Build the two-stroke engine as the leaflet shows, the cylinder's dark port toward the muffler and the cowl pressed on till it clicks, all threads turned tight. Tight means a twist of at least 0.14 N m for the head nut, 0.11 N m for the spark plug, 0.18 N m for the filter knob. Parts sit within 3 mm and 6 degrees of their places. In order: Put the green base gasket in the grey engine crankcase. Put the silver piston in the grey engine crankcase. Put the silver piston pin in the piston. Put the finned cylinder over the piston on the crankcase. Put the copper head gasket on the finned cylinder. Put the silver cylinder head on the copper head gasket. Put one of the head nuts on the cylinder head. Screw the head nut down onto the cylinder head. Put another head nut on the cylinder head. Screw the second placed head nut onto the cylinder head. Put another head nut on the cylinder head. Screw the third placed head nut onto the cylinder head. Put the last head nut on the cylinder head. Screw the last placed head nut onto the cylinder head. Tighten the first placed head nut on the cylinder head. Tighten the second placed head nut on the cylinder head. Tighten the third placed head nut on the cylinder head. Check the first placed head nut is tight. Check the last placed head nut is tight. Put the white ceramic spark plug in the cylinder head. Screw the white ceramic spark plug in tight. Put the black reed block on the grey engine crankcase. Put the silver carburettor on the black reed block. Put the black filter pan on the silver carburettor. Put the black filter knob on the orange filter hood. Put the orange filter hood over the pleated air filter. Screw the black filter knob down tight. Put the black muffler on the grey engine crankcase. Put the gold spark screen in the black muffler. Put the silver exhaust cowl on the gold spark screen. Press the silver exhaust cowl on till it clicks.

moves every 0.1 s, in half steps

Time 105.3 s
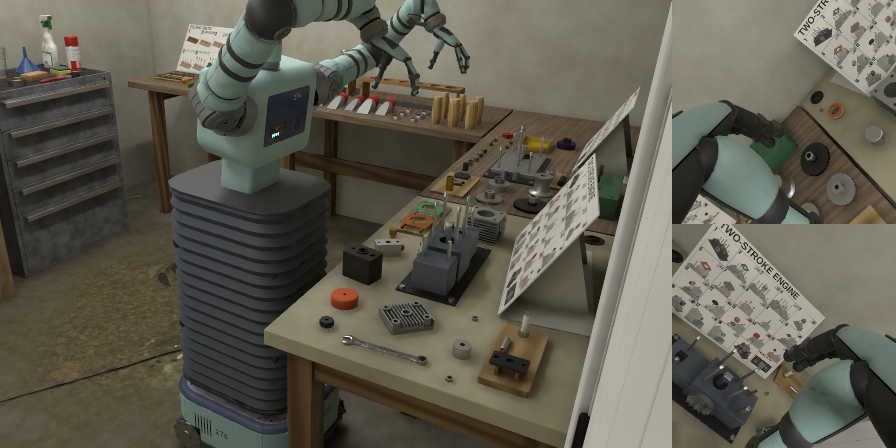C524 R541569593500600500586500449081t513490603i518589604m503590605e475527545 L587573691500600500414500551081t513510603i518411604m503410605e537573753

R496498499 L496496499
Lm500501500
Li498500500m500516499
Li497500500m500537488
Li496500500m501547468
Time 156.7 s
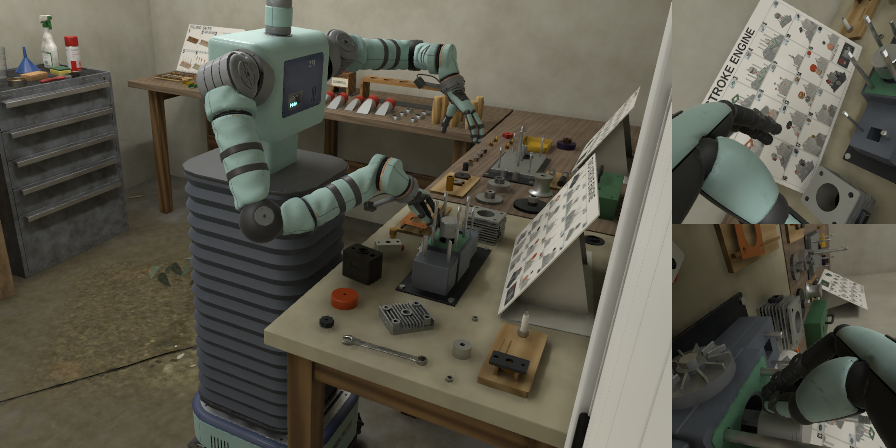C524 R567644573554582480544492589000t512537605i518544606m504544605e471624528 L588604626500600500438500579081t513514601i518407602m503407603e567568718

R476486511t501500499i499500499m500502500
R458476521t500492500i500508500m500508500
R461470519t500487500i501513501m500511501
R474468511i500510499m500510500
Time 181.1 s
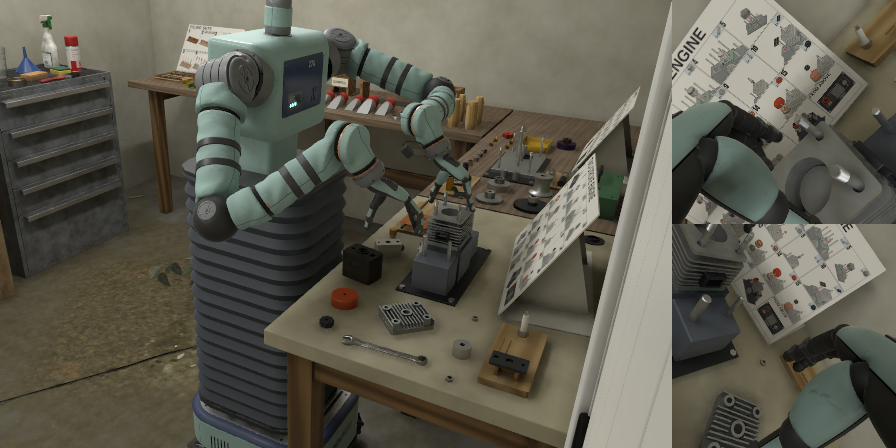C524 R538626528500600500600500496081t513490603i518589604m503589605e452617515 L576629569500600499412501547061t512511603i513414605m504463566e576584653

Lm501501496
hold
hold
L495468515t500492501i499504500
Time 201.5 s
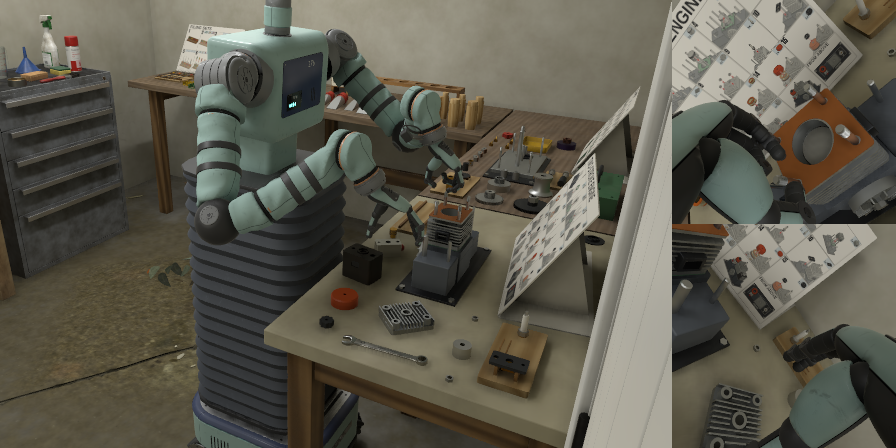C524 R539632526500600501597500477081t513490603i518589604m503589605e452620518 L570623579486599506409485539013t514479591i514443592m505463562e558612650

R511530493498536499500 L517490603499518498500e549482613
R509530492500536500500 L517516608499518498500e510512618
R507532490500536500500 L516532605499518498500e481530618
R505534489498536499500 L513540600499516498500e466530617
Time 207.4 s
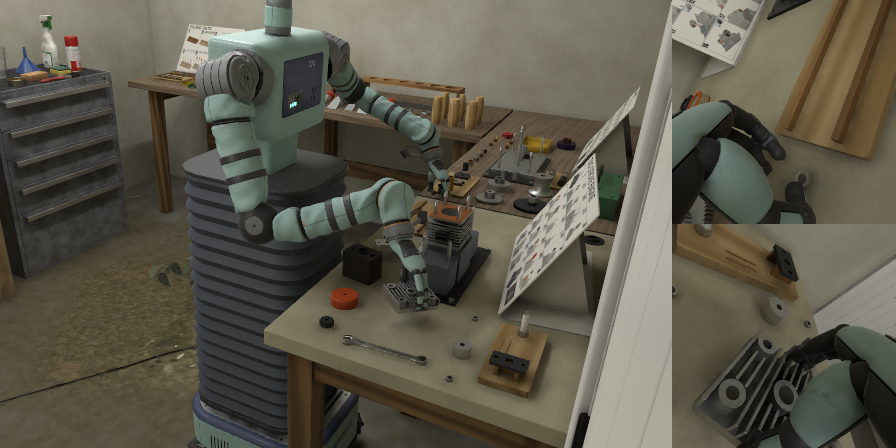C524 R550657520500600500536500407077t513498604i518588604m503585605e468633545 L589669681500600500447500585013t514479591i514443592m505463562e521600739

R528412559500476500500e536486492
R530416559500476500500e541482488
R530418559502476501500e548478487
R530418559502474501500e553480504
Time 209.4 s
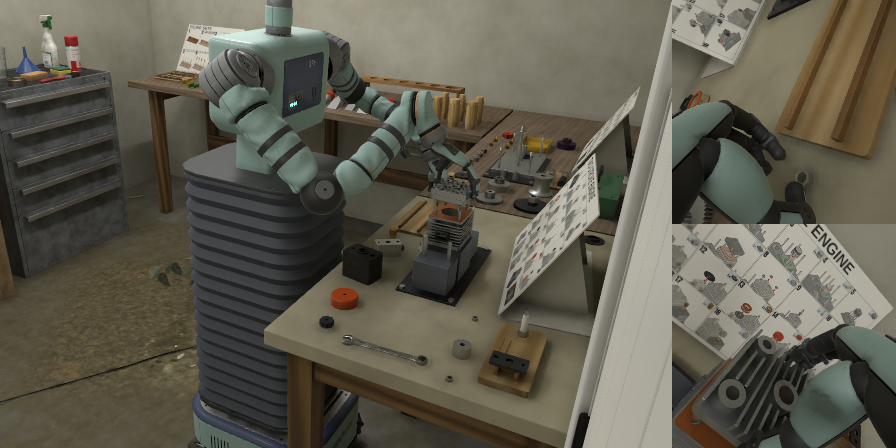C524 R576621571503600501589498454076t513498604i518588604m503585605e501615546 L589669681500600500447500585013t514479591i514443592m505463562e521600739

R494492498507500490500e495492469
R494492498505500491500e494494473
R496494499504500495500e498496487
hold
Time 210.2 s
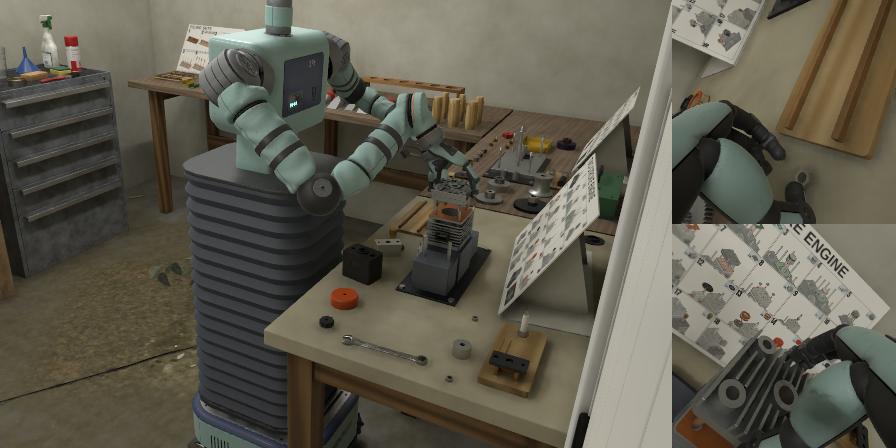C524 R576621571508600505588495454076t513498604i518588604m503585605e500613539 L589669681500600500447500585013t514479591i514443592m505463562e521600739

R497508497
R496508499
R496508501
Rt503535497i499481504m500488501
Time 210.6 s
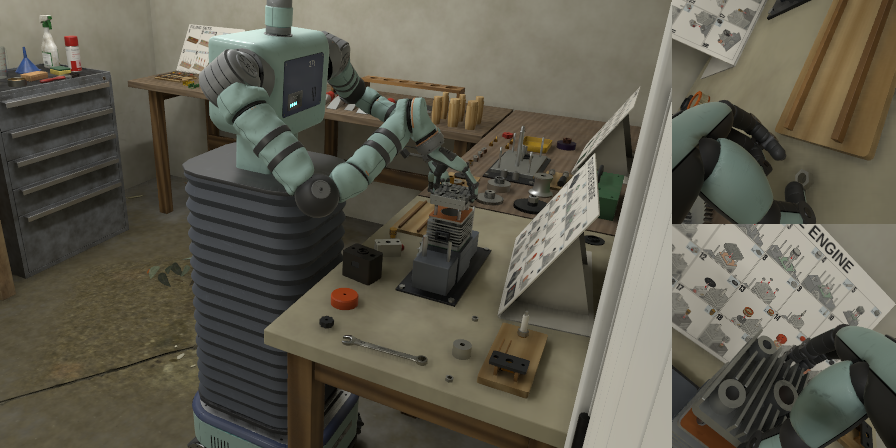C524 R576623571508600505588495453076t513498604i518588604m503585605e499614538 L589669681500600500447500585013t514479591i514443592m505463562e521600739

hold
hold
hold
R498514499
R498530499
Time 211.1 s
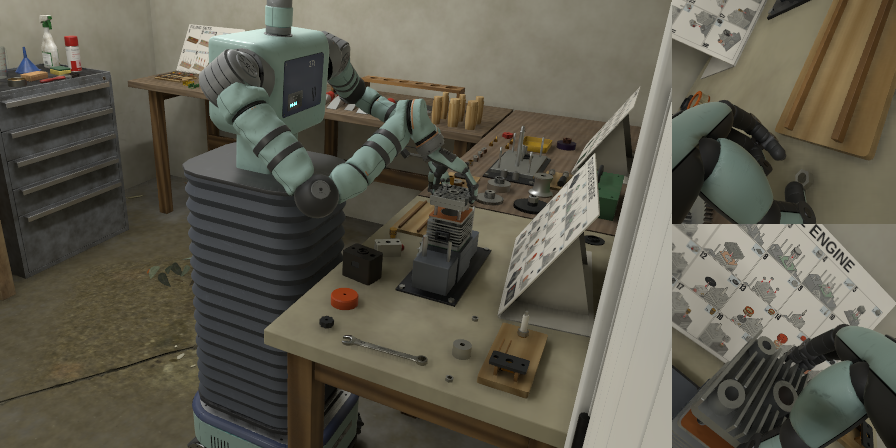C524 R576625571508600505588495454076t513498604i517588605m503584606e498614538 L589669681500600500447500585013t514479591i514443592m505463562e521600739

R496528499
R496518499
R498506499
hold
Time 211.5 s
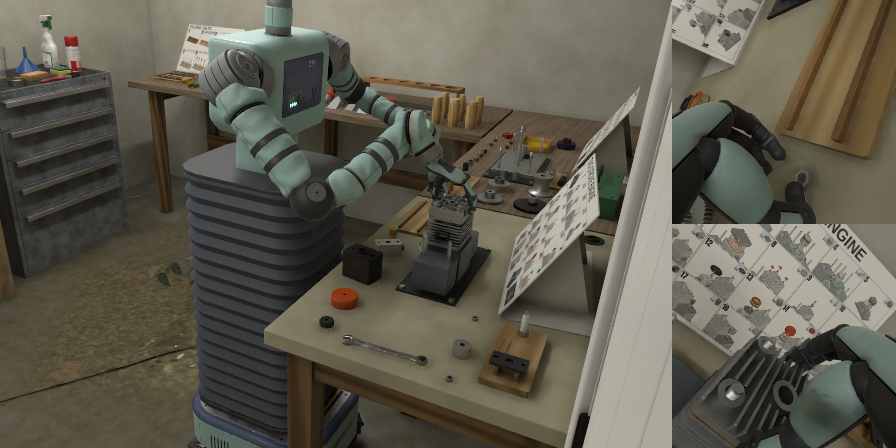C524 R576630570508600505588495453076t513498604i517588604m503585606e496615537 L589669681500600500447500585013t514479591i514443592m505463562e521600739

hold
hold
R496498499500502500500t501527499i499486503m501491500
Rt500509501i500496501m500497500
Rt500499500i500501500m500501500
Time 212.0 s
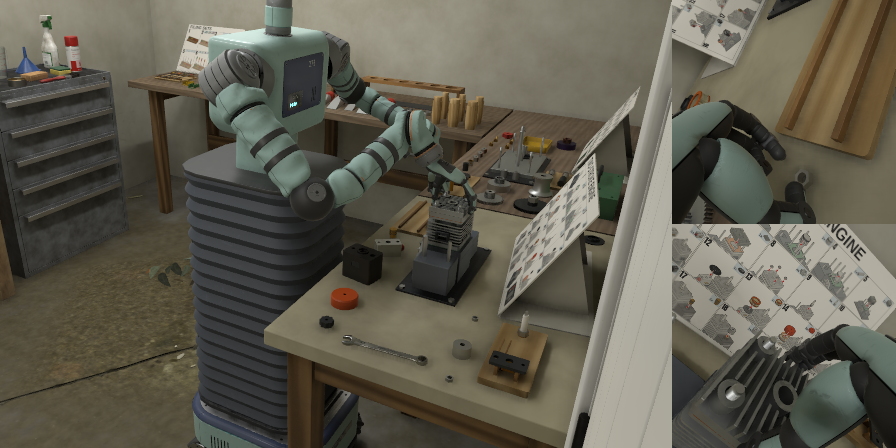C524 R576630570508600505588495453078t513497604i518589604m503585606e496615537 L589669681500600500447500585013t514479591i514443592m505463562e521600739

R498498499t500499500m500501500
Rt500499500i500501500m500502500
Rt500499500
R496496499500502500500t500495499
Rt500493498i500499500m500502499
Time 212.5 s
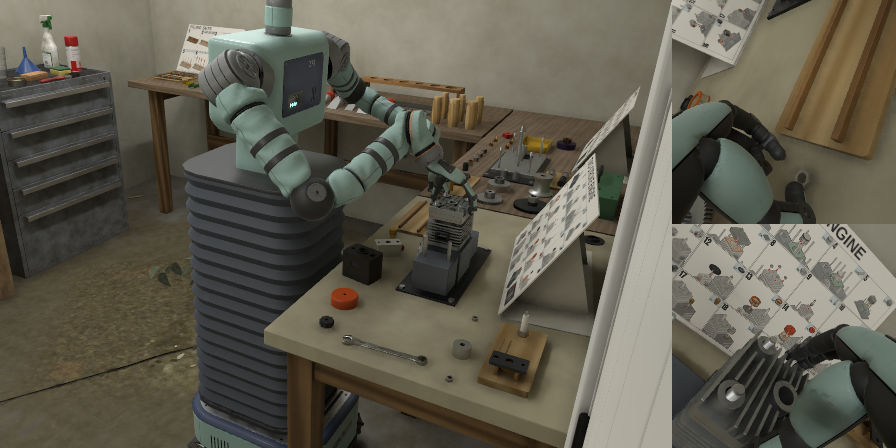C524 R576630570508600505588495452081t513493604i518590604m503587606e496615538 L589669681500600500447500585013t514479591i514443592m505463562e521600739

Rt500495499
R498498499t500498500m501502500
Rm501501500
hold
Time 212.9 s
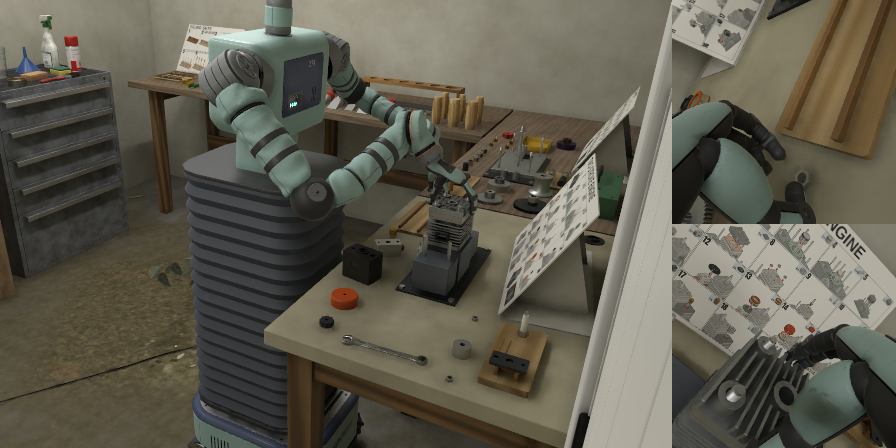C524 R576630571508600505588495452081t513488603i518589604m503590605e496615538 L589669681500600500447500585013t514479591i514443592m505463562e521600739

hold
Rt500501500 L498510499500498500500
L499522498
L499520498
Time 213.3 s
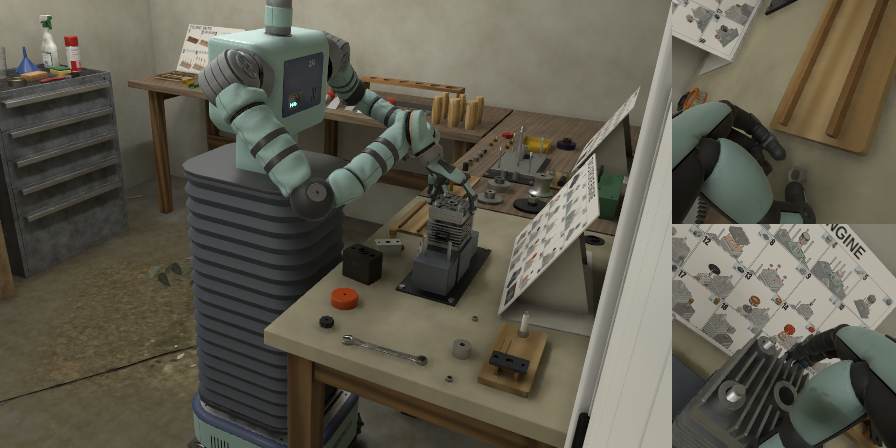C524 R576630571508600505588495452081t513490603i518589604m504589605e496615538 L589672681500600500446500584013t514479591i514443592m505463562e521602738

L499514498
L498506499
L496500499
hold
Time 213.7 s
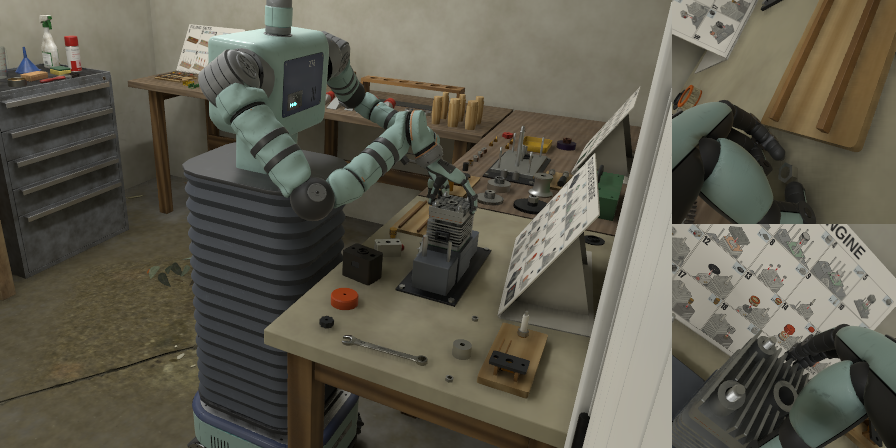C524 R576630570508600505588495452081t513490603i518589604m504589605e496615538 L589674681500600500446500584013t514479591i514443591m505463562e521603737

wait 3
L498498499t501496500i500503501
L498498499500502500500t501495500i500505501
hold
L498498501500498500500i501505500
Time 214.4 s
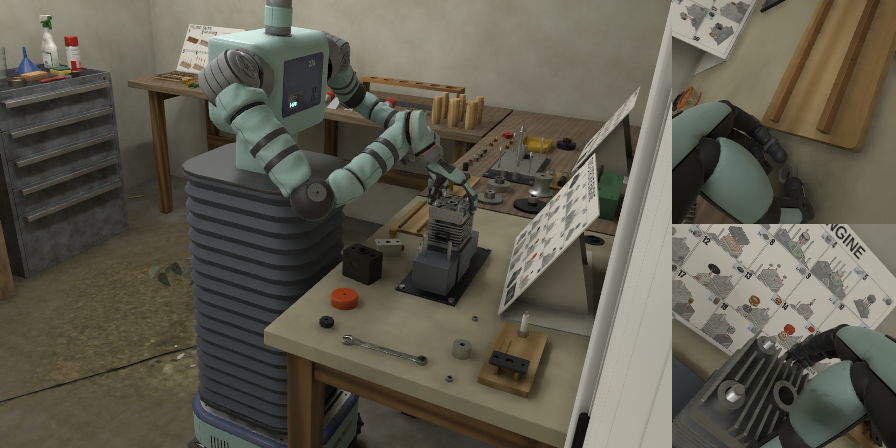C524 R576630570508600505588495452081t513490603i518589604m504589605e496615538 L589674681500600500447500585008t515475591i515446592m505463562e521603737

Lt500498500i501505500
Li501505500
Lt500498500i500505500
Lt500500499i500501499
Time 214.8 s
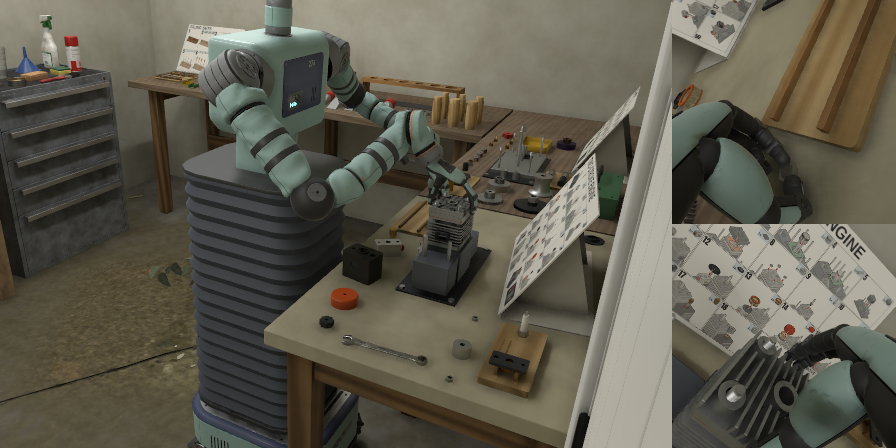C524 R576630571508600505588495452081t513490603i518589604m504589605e496615538 L589674681500600500446500584004t514474591i515451592m505463562e521603737

Lt500497497i500503497m500500498
Lt501494496i501506496m500500497
L498498499500502500500
Lt501493497i501507497m500500497
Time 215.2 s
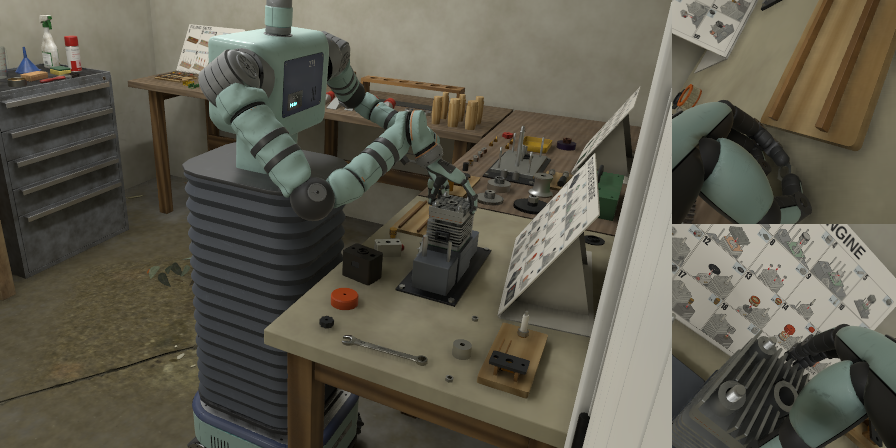C524 R576630571508600505588495452081t513490603i518589604m504589605e496615538 L589675681500600500446500584003t515473590i515451591m505463560e521603737

hold
Lm500500497
hold
hold
Lm500500498
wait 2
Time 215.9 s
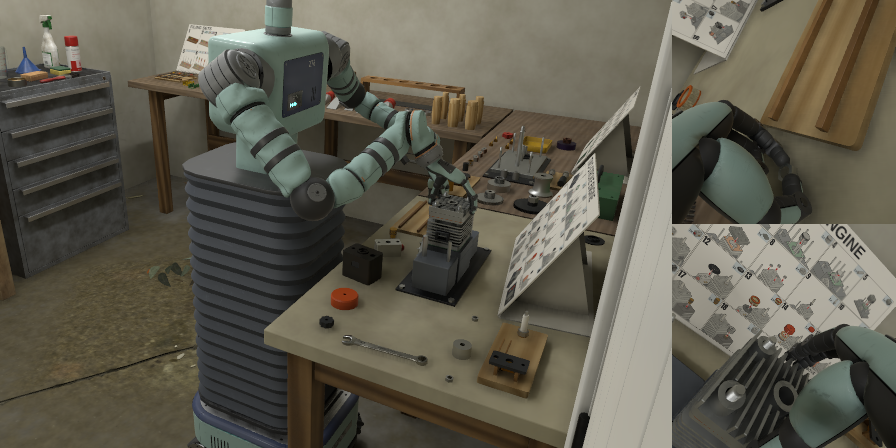C524 R576630570508600505588495452081t513490603i518589604m504589605e496615538 L589674681500600500447500585003t515473590i515452591m505463555e521603737

R496462499 L498464493m500500498
R492432493500498500500e520484504 L497432482500502500500
R471444470499490502500 L498432453500506500500
R448468444499482504500 L496444424500508500500
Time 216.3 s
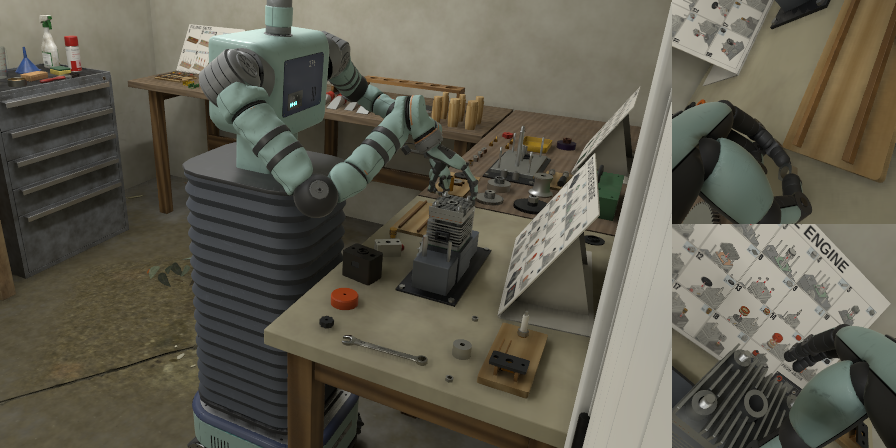C524 R574621568507600505589496455081t513490603i518589604m504589605e497614536 L589664676500600500448500586003t515473590i515452591m505463553e524598739

R436486428497478503500 L496450409500508500500e540512479
R432500421497478503500 L496454405500508500500e545520470
R430510422496478505500 L496456405500508500500e549522463
R431514425496476505500 L497456407500510500500
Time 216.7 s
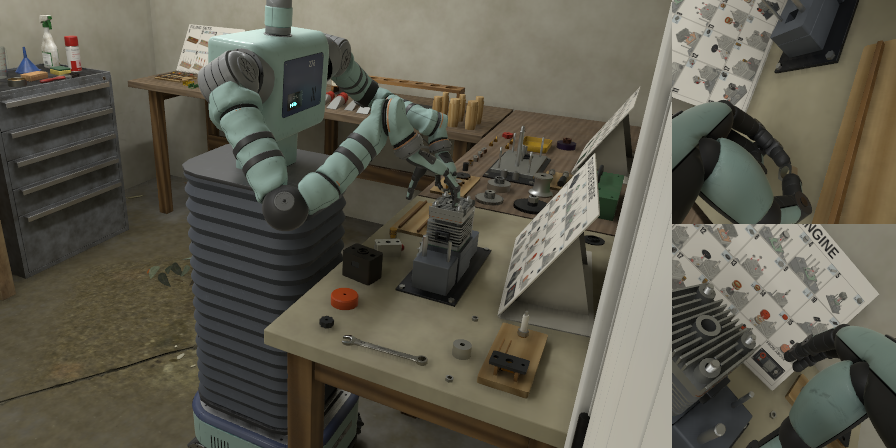C524 R559620551504600503596497471081t513490603i518589604m504589605e481615522 L588655655500600501454499589003t515473590i515452591m505463553e534602733

R430514426497476503500 L497456407498510499500
R430516426497478503500 L496456405498508499500
R437514431497480503500 L496456405498508499500
R445512439497482503500e423490477 L497456407500510500500
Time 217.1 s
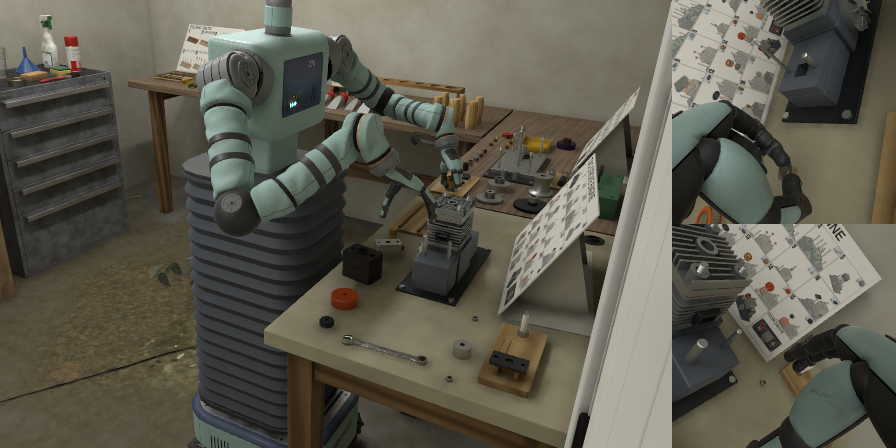C524 R545624536502600501599498488081t513490603i518589604m504589605e460613512 L588646634500600500460500592003t515473590i515452591m505463553e547605721

R456508451497486503500e441492486 L497456407500510500500
R469506465497490503500 L497458407498508501500
R482502484499494502500 L497458407498508501500e548508417
L497456407500508500500e546504412
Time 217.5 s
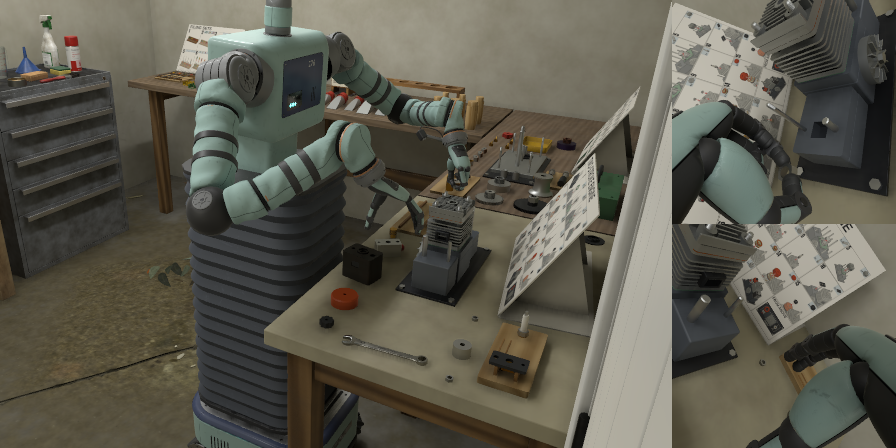C524 R538626528500600500600500496081t513490603i518589604m504589605e450612509 L588637613500600500466500594003t515473590i515452591m505463553e559607704

L495456406500508500500
L494458408498510499500
R498498499 L496458409498510499500
L496458409498508499500
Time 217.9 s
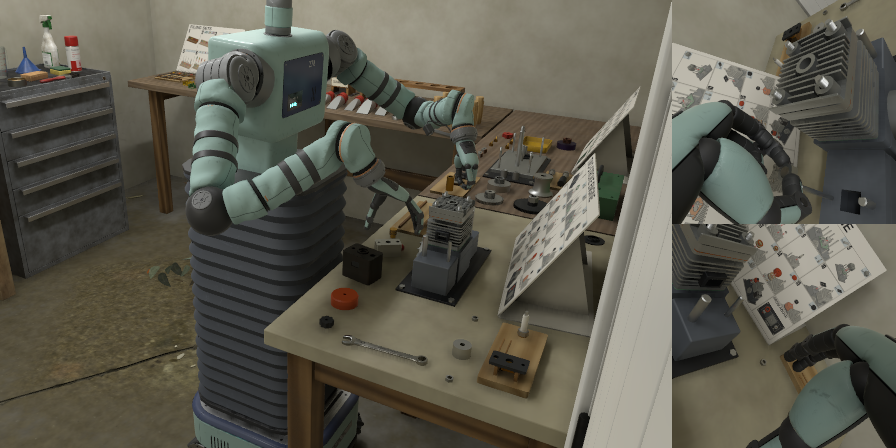C524 R538626527500600500600500496081t513490603i518589604m504589605e450611509 L587628592499600501473499596003t515473590i515452591m505463553e568604683

L497466413498506499500
L496478424498506499500
L496496444499506498500
L497508468
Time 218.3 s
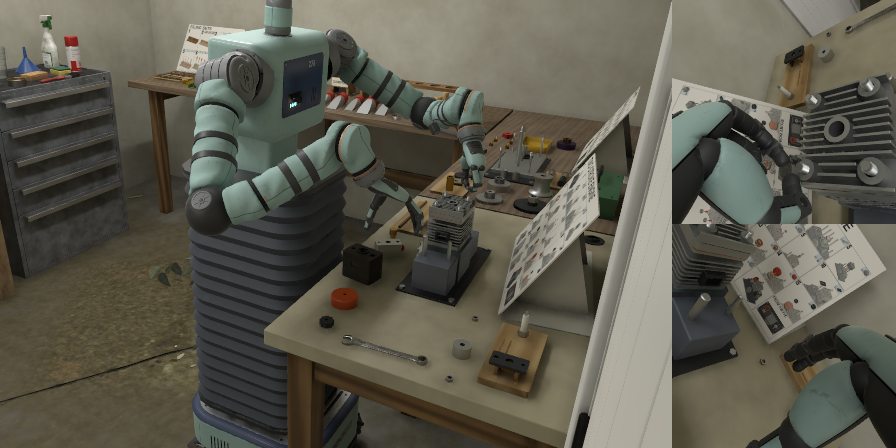C524 R538626527500600500600500496081t513490603i518589604m504589605e450611509 L587624575500600501478499598003t515473590i515452591m505463553e571600667

R499496504 L500506487
L500502500498500499500
hold
hold
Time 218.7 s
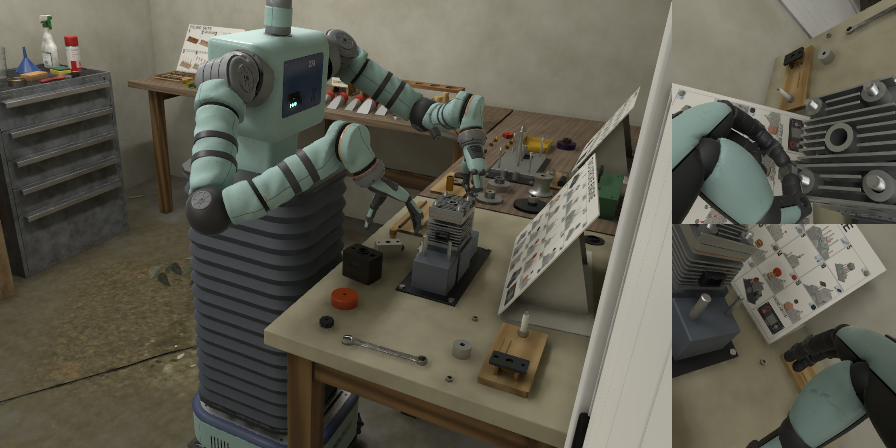C524 R538626527500600500600500496081t513490603i518589604m504589605e450611509 L587625573500600500478500598003t515473590i515452591m505463553e571601665

hold
hold
R499498504 L499498504
hold
R499496504
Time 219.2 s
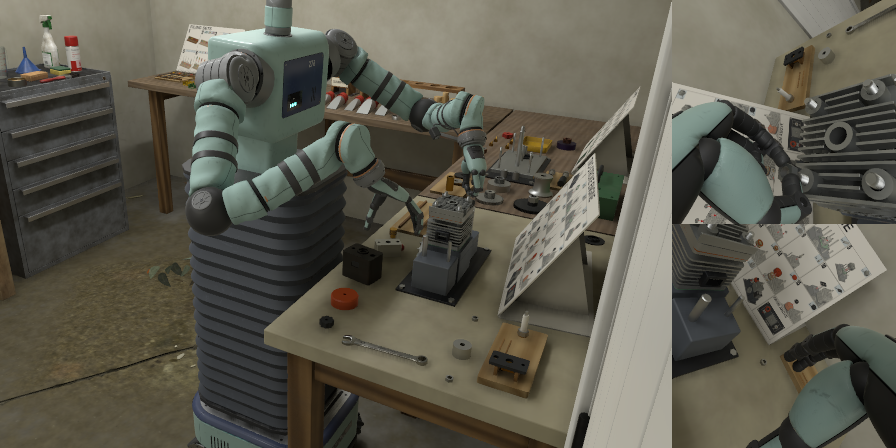C524 R538626528500600500600500496081t513490603i518589604m504589605e450612509 L587625573500600500478500598003t515473590i515452591m505463553e571601666

L499496504
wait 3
Ri499500500m500492500
Ri498500500m500470494
Ri496500500m501453476
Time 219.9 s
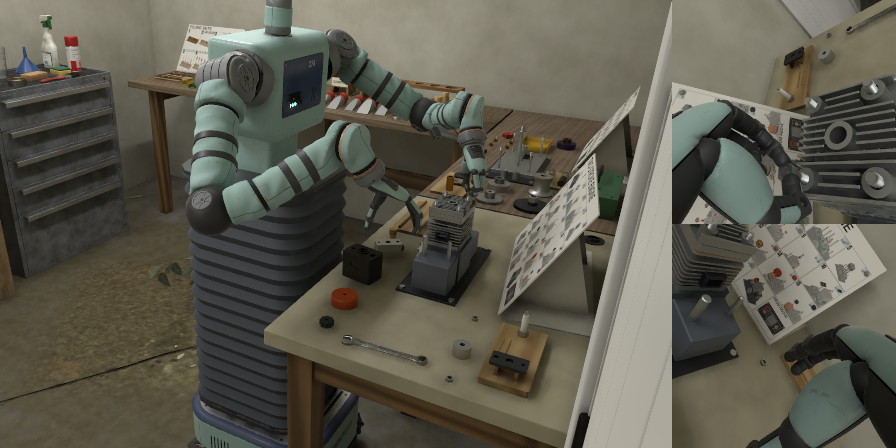C524 R538626528500600500600500496081t513490603i517589604m504579605e450612509 L587625573500600500478500598003t515473590i515452591m505463553e571601666

Ri496500500m501458464
Rm503477467
hold
Rm500498493
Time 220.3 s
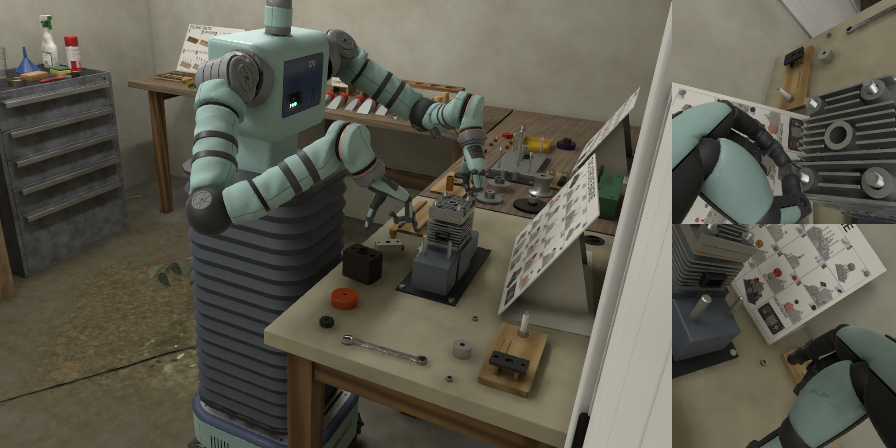C524 R538626528500600500600500496061t513490603i513589604m505537568e450612509 L587625573500600500478500598003t515473590i515452591m505463553e571601666

Rm500499495
Rt500508501i500496501 L499498502
Rt500512497i500491500 L498500501498500501500
Rt500515491i500489496m500500499 L497502503496500501500
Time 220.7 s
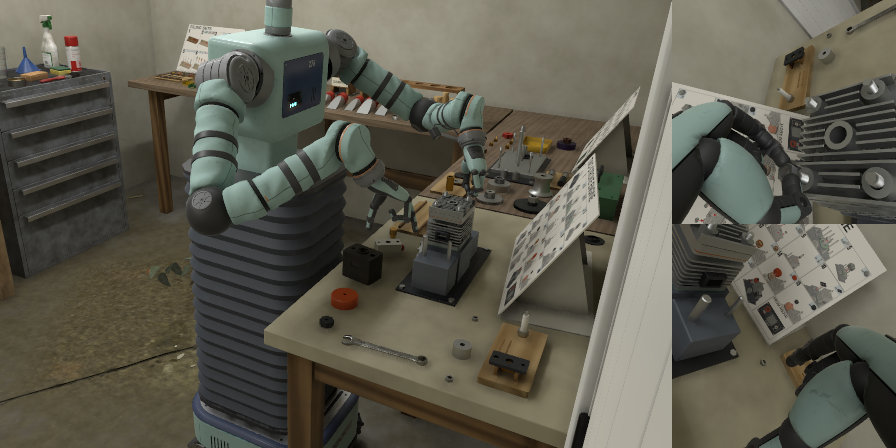C524 R538626528500600500600500496051t513496604i513584605m505536563e450612509 L587625573500600499478501598003t515473590i515452591m505463553e570602666

Rt500513487i500487489 L497504503
Rt500510490i500488488 L498506501
Rt500511494i500490491 L499508502t501494498i502507496m500499499
R499498502t501511498i501490496 L499506502
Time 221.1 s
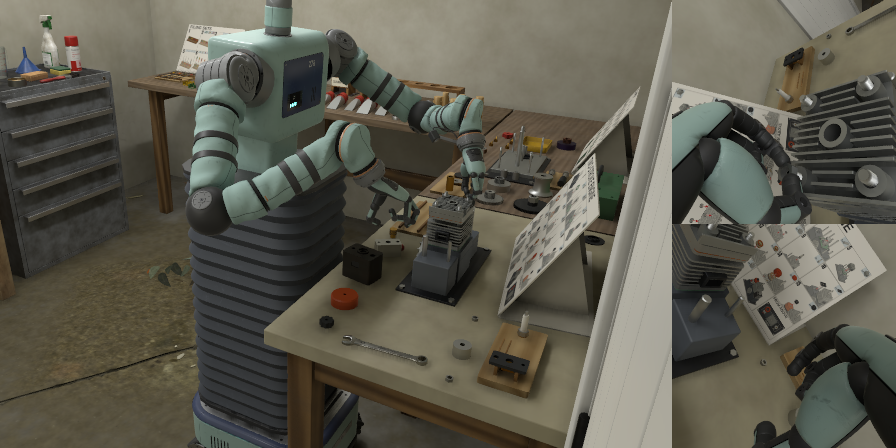C524 R538626528500600500600500496028t513511591i513568593m505536563e450612509 L587627573500600498478502598003t515473590i516452591m505463553e570603667

Rt501506499i501491499 L499502502
Ri501495500
Ri501495500
hold
